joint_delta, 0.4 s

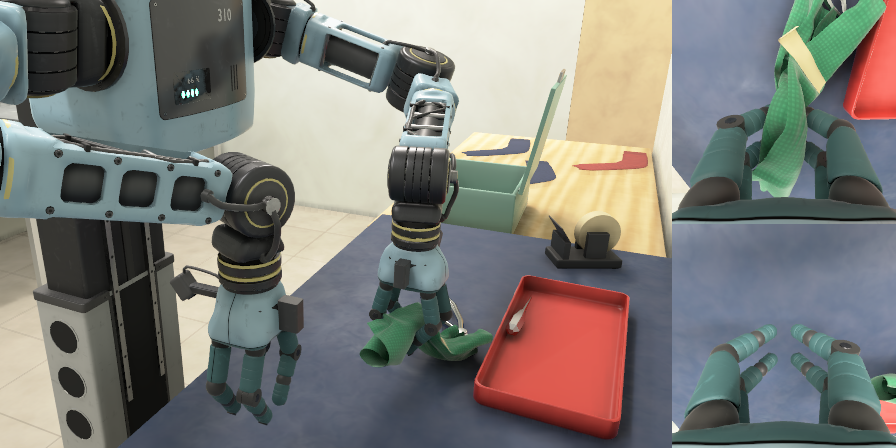R joints 79 73 -105 132 70 -74 -28, 332 -244 95, 0 0 -100, -2 100 0, 13, tips 19 -15 131, 19 15 131, -19 15 131, -19 -15 131. L joints 73 13 -98 88 74 -78 -105, 423 -14 65, 0 -1 -100, 100 -5 0, 0, tips 18 10 130, 19 -5 129, -19 -8 130, -19 7 130. Torso joints 811. Base. Camera 623 -688 485, -39 85 -35, 91 42 1

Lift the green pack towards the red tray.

R506552509484521502428501t500500500i500500500m500500500r500500500 L485487489574470485617500t500482491i500525484m500528483r500472483 B500500500
